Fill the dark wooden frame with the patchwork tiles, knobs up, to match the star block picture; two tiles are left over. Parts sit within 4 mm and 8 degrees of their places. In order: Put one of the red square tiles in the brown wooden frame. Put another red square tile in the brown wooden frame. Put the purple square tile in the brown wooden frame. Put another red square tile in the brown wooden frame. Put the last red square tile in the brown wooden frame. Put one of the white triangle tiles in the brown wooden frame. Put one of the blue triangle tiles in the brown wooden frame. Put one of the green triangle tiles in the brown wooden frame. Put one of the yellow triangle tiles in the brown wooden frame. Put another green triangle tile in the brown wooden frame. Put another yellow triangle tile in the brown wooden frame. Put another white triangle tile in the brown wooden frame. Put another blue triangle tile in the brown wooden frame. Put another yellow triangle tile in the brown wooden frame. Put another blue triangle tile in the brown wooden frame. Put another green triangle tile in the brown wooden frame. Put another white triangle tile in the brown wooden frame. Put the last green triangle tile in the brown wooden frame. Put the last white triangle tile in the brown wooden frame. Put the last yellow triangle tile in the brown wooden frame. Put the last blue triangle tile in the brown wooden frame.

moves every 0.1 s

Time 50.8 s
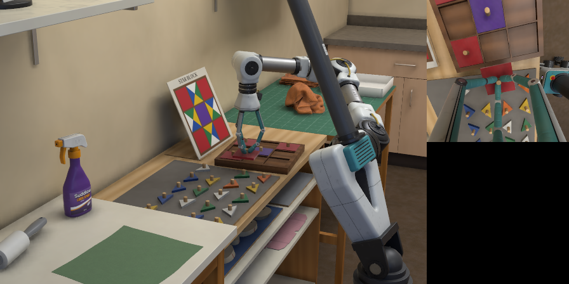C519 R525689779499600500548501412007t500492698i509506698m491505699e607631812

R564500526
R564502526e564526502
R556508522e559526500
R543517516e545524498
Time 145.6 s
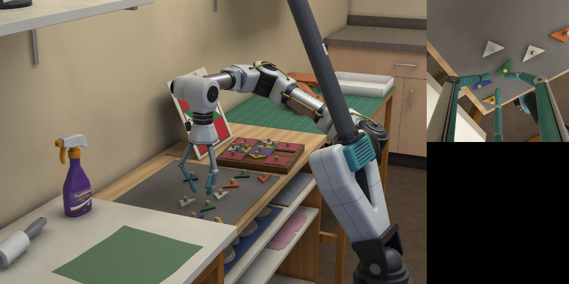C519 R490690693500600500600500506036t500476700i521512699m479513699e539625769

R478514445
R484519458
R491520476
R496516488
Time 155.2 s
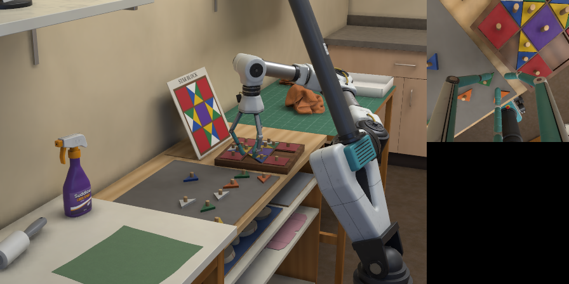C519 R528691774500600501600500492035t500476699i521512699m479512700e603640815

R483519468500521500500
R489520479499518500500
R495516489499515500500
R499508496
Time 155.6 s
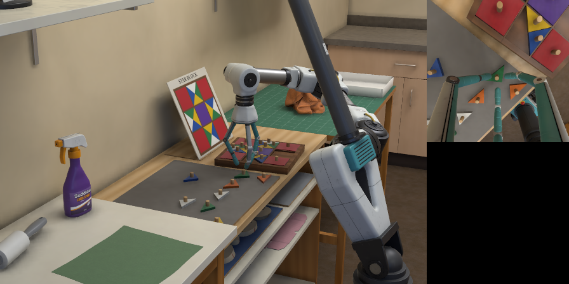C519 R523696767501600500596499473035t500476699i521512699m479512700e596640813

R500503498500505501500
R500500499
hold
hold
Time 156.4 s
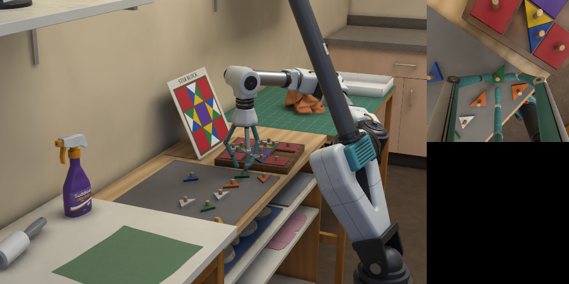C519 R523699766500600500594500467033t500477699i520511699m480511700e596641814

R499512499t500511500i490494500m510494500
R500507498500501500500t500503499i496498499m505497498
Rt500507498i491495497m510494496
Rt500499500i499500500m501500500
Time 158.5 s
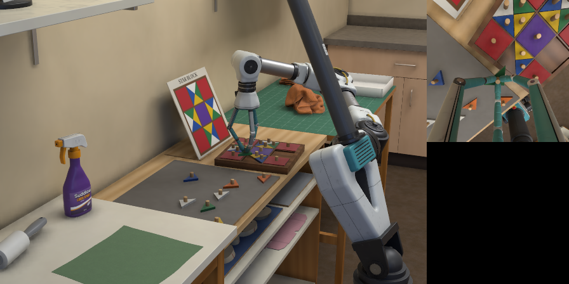C519 R525689783500600500598500483007t500490698i509505699m493504699e606641815

R507504540501488500500
R507512534
R505519527e513509502
R503520516
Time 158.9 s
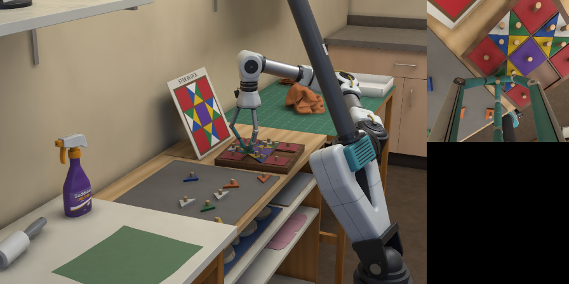C519 R528693797500600500600500496007t500490698i509505699m493504699e611644816

R501516507i485490493m516492493
hold
R500504498500499500500
hold
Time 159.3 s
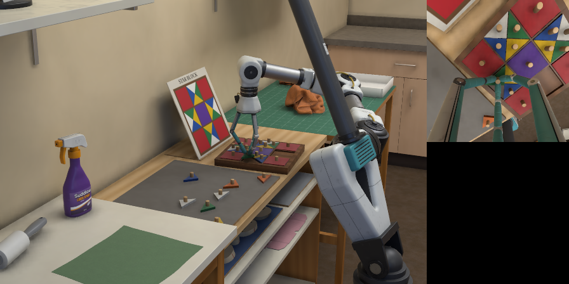C519 R528697799500600500600500496007t500490698i509505699m493504698e612645816

hold
hold
R500499499
R501500499
R501503499
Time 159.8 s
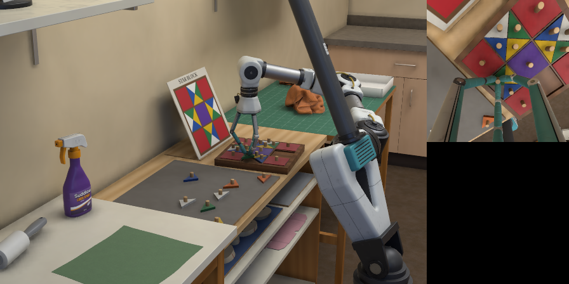C519 R528698799500600500600500496007t500490698i509505699m493504698e613645816

R501507499
R500507500
R499505501
R499502501
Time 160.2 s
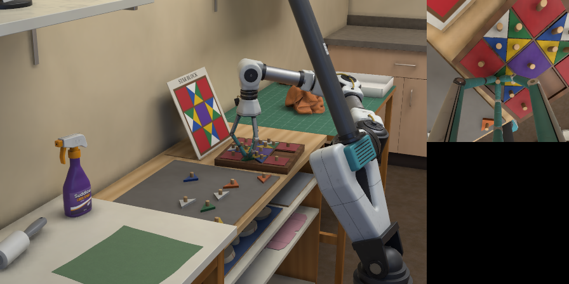C519 R528700799500600500600500496007t500490698i509505699m493504698e613646817

R499501500
hold
hold
R500500499500501500500t500508497i488492495m512494495
R500499499t500503499i496497498m504498498
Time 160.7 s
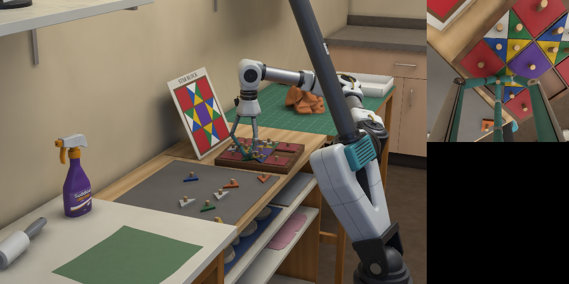C519 R528700800500600500600500496007t500490698i509505699m493505699e613647817

Rt500499500i501500500m499500500
Rt500498500i501501500m499500500
Rt500498500i501501500m499501500
R500497499t500498500i502501500m498501500
R500489499t500494500i505503500m494504500
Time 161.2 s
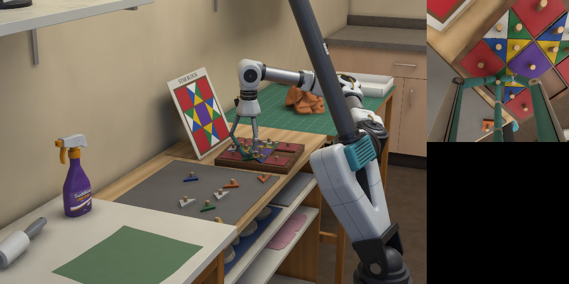C519 R528700800500600500600500496012t500487698i511507699m490506699e613647817

R499480496t500489500i509505500m489506500
R493472485t500491501m490505501
R486471471500501500500t500494501i506503501
R477477456500503500500
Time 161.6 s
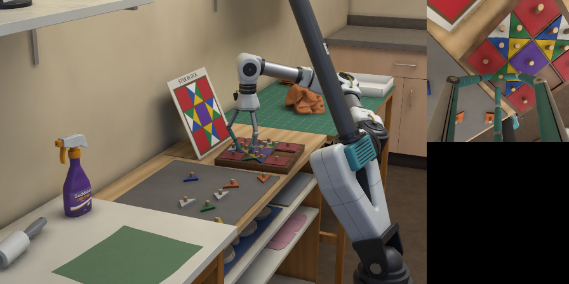C519 R526695798500600500600500496033t500477699i519512699m480511699e609644816

R471486446500504500500e457485492
R468493440500505500500e454485490
R467497438500505500500
R467498437500505500500
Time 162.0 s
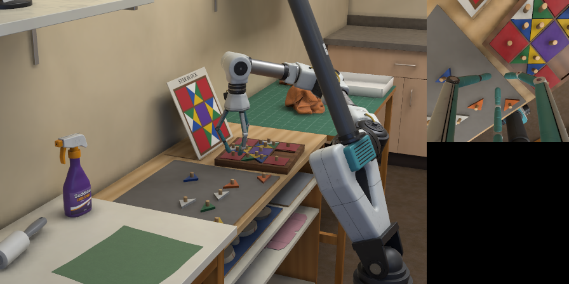C519 R516690779500600500600500490035t500476699i521512700m479512700e595638813

R467499438500505500500
R467499438500504500500
R467499438500504500500
R467499437499505501500e450490473
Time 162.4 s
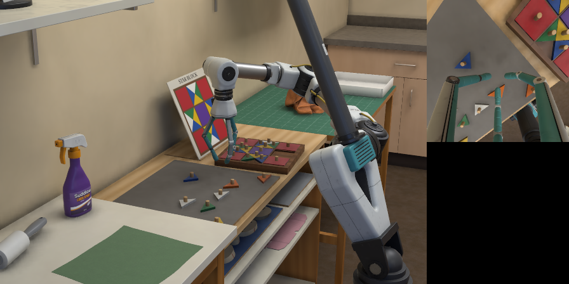C519 R505690759501600501599499485035t500476699i521512700m479512700e577635806

R467499437499505501500
R467499438500505501500
R467499438500505501500
R467499438500505500500
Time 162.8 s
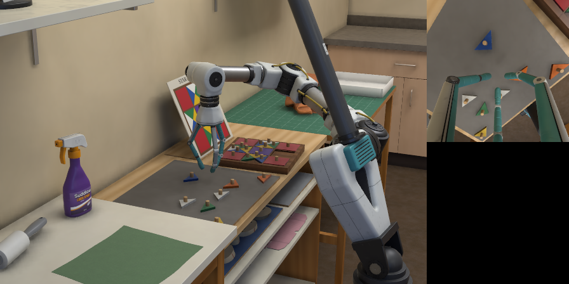C519 R495690741501600500598500480035t500476699i521512700m479512700e560631795

R467499438499505501500
R467501438500505501500
R468506440500505501500
R474514449500504501500
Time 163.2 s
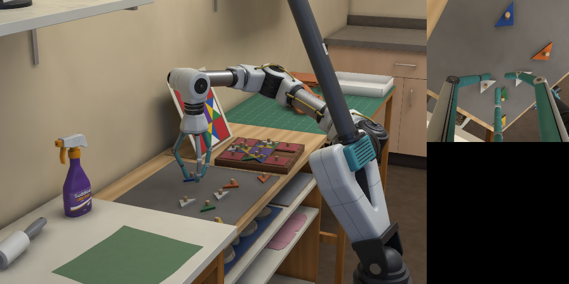C519 R483691718501600500597499474035t500476699i521512700m479512700e545630780

R480519461500504501500
R489520477500504501500
R495515489
R499509496
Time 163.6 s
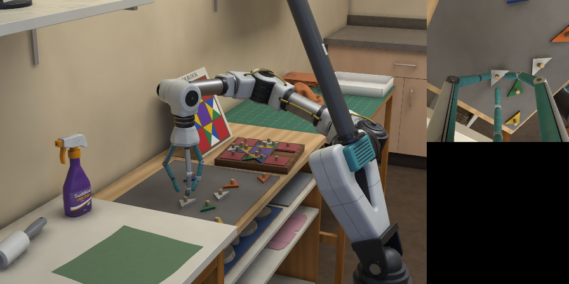C519 R478697709500600501595500470035t500476699i521512700m479512700e538632773

R500504499499501500500
hold
hold
hold
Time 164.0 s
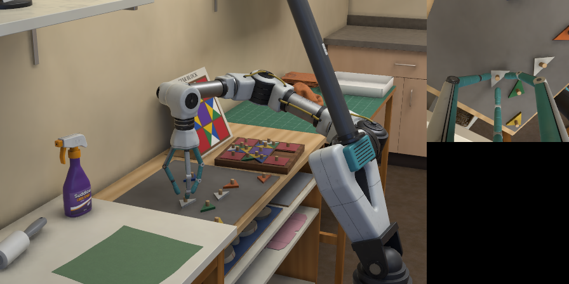C519 R478698708501600500595499469035t500476699i521512700m479512700e538633773

R500505499t500503500i497498500m503499500e499502500
R499511499501500501500t500508500i492495500m508496500
R499514499t500512500i489494500m511494500
R500512499t500511500i490494500m510494500
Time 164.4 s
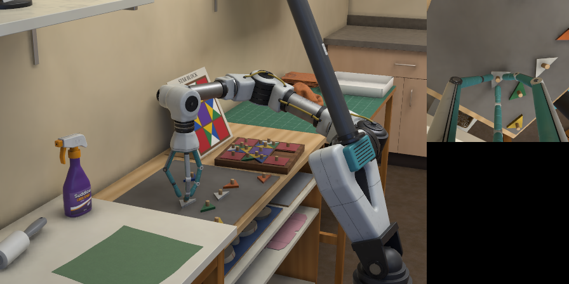C519 R477700709500600500595500469025t500481699i516509700m484509700e538633773

Rt500504499i494496498m506496498
R501503499t500501500i498499500m502499500
Rt500503499i495498498m504498498
Rt500509497i489494496m511494496
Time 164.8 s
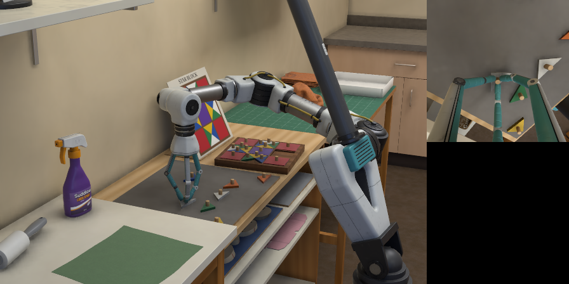C519 R477703709500600500595501469010t500488699i510505700m490505699e538634773

Rt500514496i483490493m517490493
Rt500514495i482490492m518490492
hold
hold
R500490498t500512496
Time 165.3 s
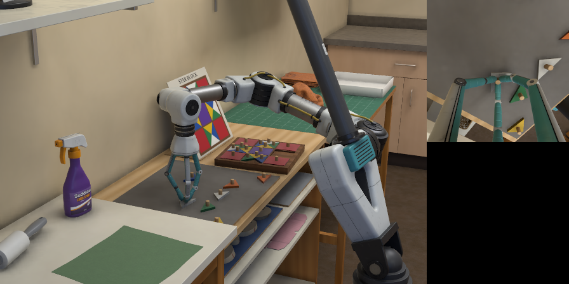C519 R477703709500600500595500469007t500490699i508505699m492505699e538634773

R501479500
R506466507
R512461517500501500500
R522467532500506500500
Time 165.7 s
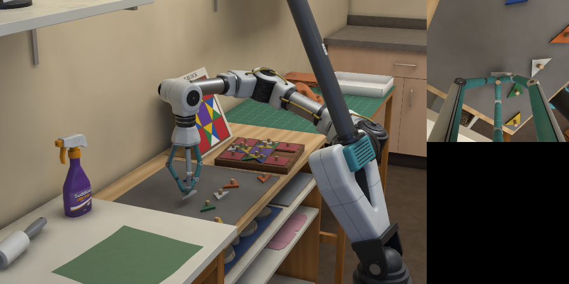C519 R479695711500600501595501468007t500490699i508505699m492505699e540630775

R530477543500512500500
R535489552500520500500
R537495556500526499500
R538498557500530499500e549499542
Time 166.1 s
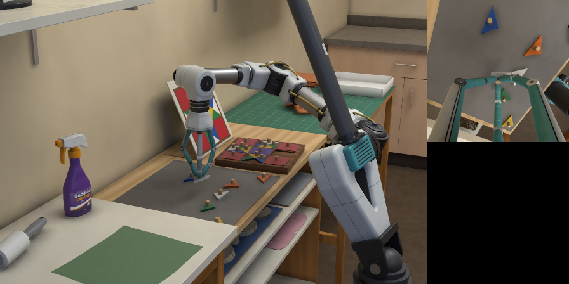C519 R489689727499600500587501452007t500490699i508505699m492505699e553628788

R538499556500532499500e550501539
R538499556501532499500e554501537
R538499556500532499500
R538499556501532499500
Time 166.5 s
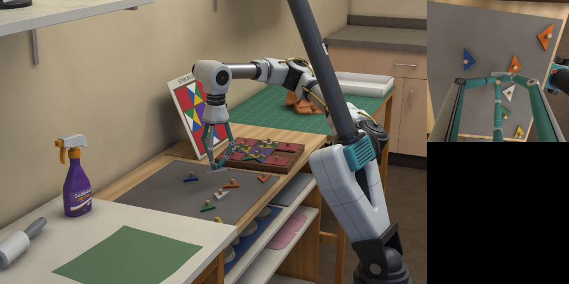C519 R499689743499600500568501427007t500490699i508505699m492505699e570628800

R538498556500532499500
R538499556501533499500
R538499557500533499500
R538499556501532500500
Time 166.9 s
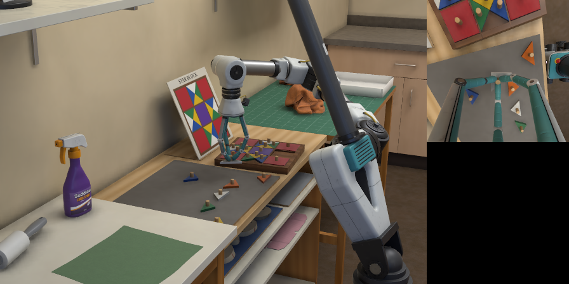C519 R513689765500600500532500405007t500490699i508505699m492505699e589631809

R538499556500531500500e557511515
R538501556501527499500
R537504554500523499500
R530512544501514499500
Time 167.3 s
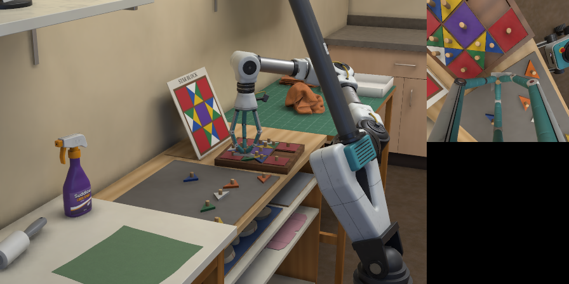C519 R524690781500600500503500400007t500490699i508505699m492505699e608635814

R522519531
R511520516
R505515506
R501508500
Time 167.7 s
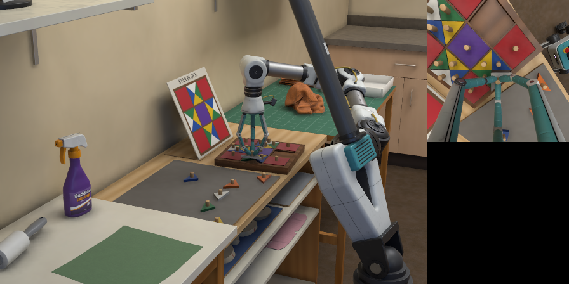C519 R531696792501600500494500400007t500490699i508505699m492505699e615640815

hold
R500500498
hold
hold
R501499499500501501500
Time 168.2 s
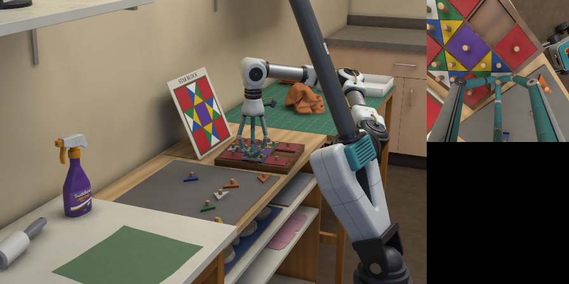C519 R531697792501600501495501400007t500490699i508505699m492505699e615640815

R502500499
R502504499
R501507498
R500508498
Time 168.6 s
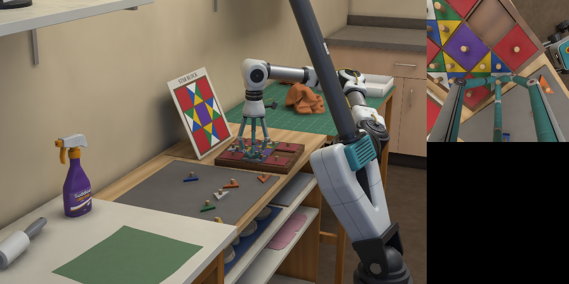C519 R532699792500600500494500400007t500490699i508505699m492505699e616641815

R500506498
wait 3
Rt500506498i491496497m509495497
Rt500501500i500500501m500500501
Rt500499500i501500500m499500500
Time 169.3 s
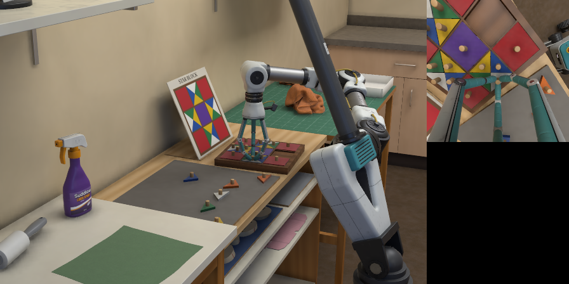C519 R532700792500600500494500400009t500490699i509505700m490506700e616642816

Rt500498500i501501500m499501500
Rt500498500i502501499m499501499
R500497499t500497500m498501500
R500489499t500492500i508505500m492504500
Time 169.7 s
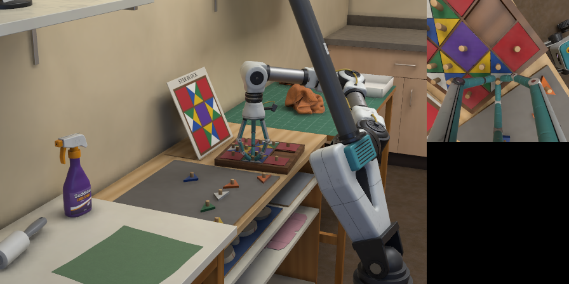C519 R532700792500600500494500400013t500487699i511506699m489507699e616642816

R499480497t500489500i510506500m490505500
R495472485m492505500e491486497
R488471470
R481477452
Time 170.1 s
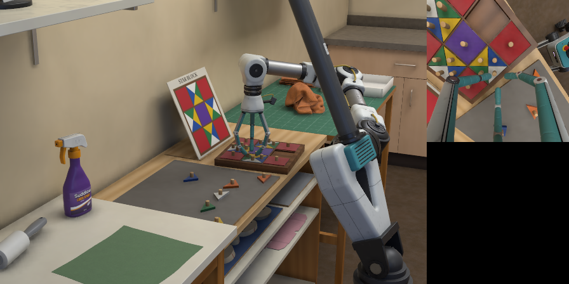C519 R530693789500600500494500400035t500476699i520512699m480512699e613638815

R476486440
R473493433
R472497430499500500500e449484487
R471498429e448482483
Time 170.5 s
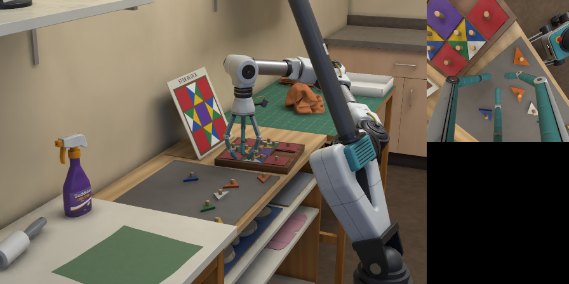C519 R521690766500600501494501400035t500476699i521512699m479512699e598631811

R472499429
R472499430
R472499430
R472499431
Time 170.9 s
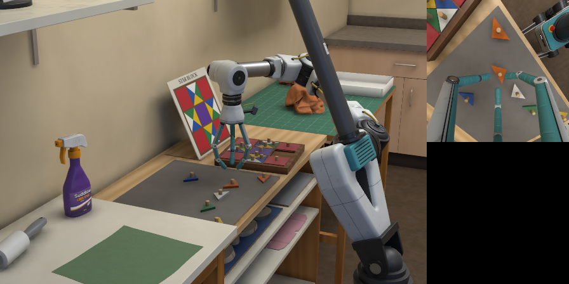C519 R512690746500600501494501400035t500476699i521512699m479512699e579625803

R472499430
R473499430e447489461
R472500430e449489457
R472502431
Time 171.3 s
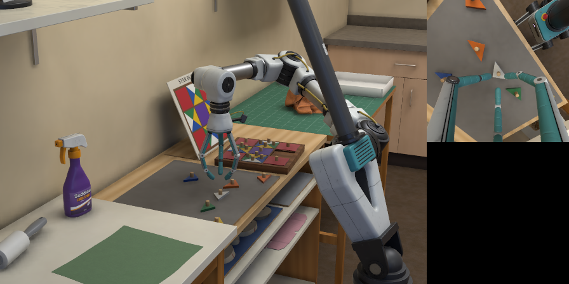C519 R502690720501600500494501400035t500476699i521512699m479512699e561621790

R474506433
R479513444
R484519458
R491520476
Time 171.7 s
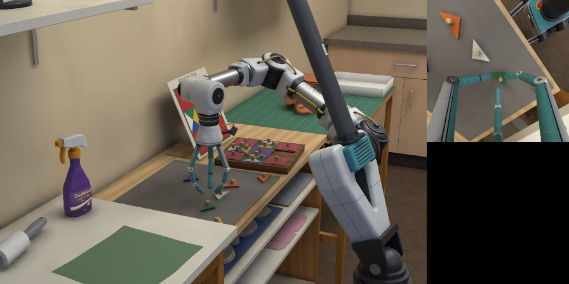C519 R495694704501600500494500400035t500476699i521512699m479512699e547620776

R496516488
R499509496
hold
hold
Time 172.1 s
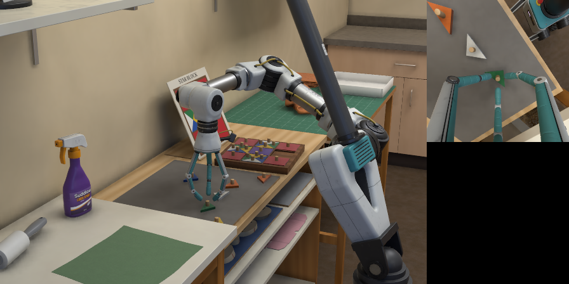C519 R494698701500600500494500400035t500476699i521512699m479512699e545622774

hold
hold
R500506498t500504500i496498500m504497500
R500511498500499500500t500510500i491495500m509494500
R500515499t500511500i491494500m510494500
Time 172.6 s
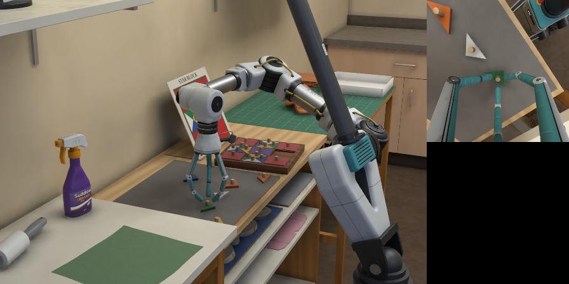C519 R494700701500600500494500400027t500480699i517510699m483510699e544623775

R500512499t500510500i491495500m509495500
R500507499t500503499i495497498m505497498
Rt500500501i499500500m501499500
Rt500502499i498499499m503498499
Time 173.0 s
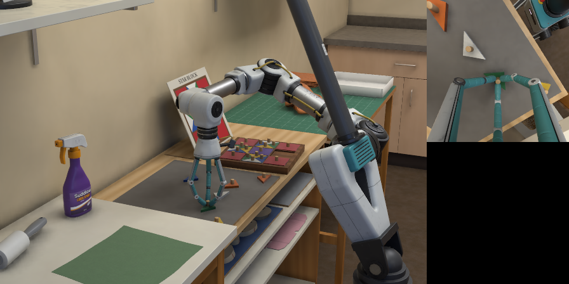C519 R494703701500600500494500400010t500488699i510506699m490505699e544624775

Rt500508498i491495497m509495497
Rt500513495i485491494m516491493
Rt500513496i483490494m517491493
Rm516491493
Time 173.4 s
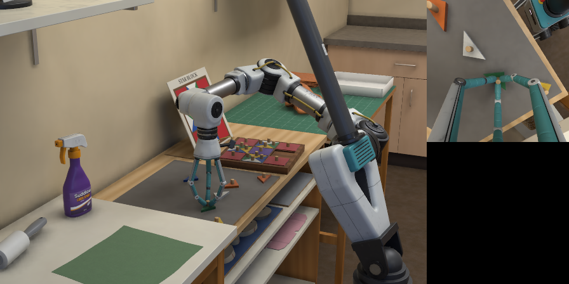C519 R494703701500600500494500400007t500490698i509505698m492505698e544624775

Ri484491493
hold
hold
hold
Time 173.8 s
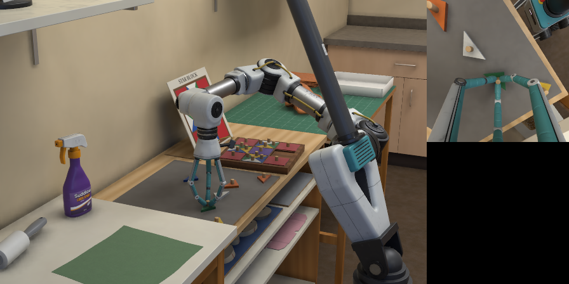C519 R494703701500600500494500400007t500490699i509505699m492505698e544624775

R501490499
R501479500
R505467507
R510461517501499500500
